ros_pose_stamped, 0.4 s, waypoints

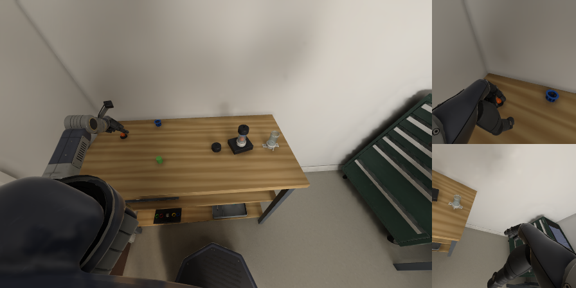R 437 -400 345, 0 0 -100, 100 0 0, 96, tips 15 -12 123, 21 106 124, 4 106 125, -13 107 122, -28 104 102. L 469 649 107, 46 -17 -87, -40 -91 -4, 24, tips 15 -20 124, 16 -74 125, 6 -43 74, -10 -40 67, -21 -39 60. Base. Head 19 48. Camera 107 26 600, 63 22 -74, 33 -95 0
right_pose: {position: {x: 0.4368, y: -0.3998, z: 0.3454}, orientation: {x: -0.707, y: -0.707, z: 0.000, w: 0.001}}
right_gripper: {position: 0.0960}
right_thumb: {thumb_x: 0.0150, thumb_y: -0.0120, thumb_z: 0.1231}
right_index: {index_x: 0.0211, index_y: 0.1056, index_z: 0.1242}
right_middle: {middle_x: 0.0040, middle_y: 0.1063, middle_z: 0.1253}
right_ring: {ring_x: -0.0125, ring_y: 0.1067, ring_z: 0.1216}
right_little: {little_x: -0.0281, little_y: 0.1044, little_z: 0.1022}
left_pose: {position: {x: 0.4692, y: 0.6492, z: 0.1066}, orientation: {x: 0.946, y: -0.205, z: 0.250, w: 0.035}}
left_gripper: {position: 0.0240}
left_thumb: {thumb_x: 0.0154, thumb_y: -0.0195, thumb_z: 0.1245}
left_index: {index_x: 0.0155, index_y: -0.0739, index_z: 0.1254}
left_middle: {middle_x: 0.0062, middle_y: -0.0432, middle_z: 0.0744}
left_ring: {ring_x: -0.0100, ring_y: -0.0400, ring_z: 0.0665}
left_little: {little_x: -0.0210, little_y: -0.0393, little_z: 0.0600}
base: {forward: 0.0000, left: 0.0000, turn_left: 0.000}
head: {pan: 0.333, tilt: 0.838}

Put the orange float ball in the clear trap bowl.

right_pose: {position: {x: 0.4369, y: -0.3997, z: 0.3457}, orientation: {x: -0.707, y: -0.707, z: 0.000, w: 0.002}}
left_pose: {position: {x: 0.4675, y: 0.7352, z: 0.0684}, orientation: {x: 0.952, y: -0.120, z: 0.281, w: 0.036}}
left_gripper: {position: 0.0238}
left_thumb: {thumb_x: 0.0152, thumb_y: -0.0198, thumb_z: 0.1245}
left_index: {index_x: 0.0156, index_y: -0.0736, index_z: 0.1251}
left_middle: {middle_x: 0.0061, middle_y: -0.0431, middle_z: 0.0744}
left_ring: {ring_x: -0.0101, ring_y: -0.0408, ring_z: 0.0660}
left_little: {little_x: -0.0207, little_y: -0.0393, little_z: 0.0600}
base: {forward: -0.0001, left: 0.0001, turn_left: 0.000}
head: {pan: 0.332, tilt: 0.838}
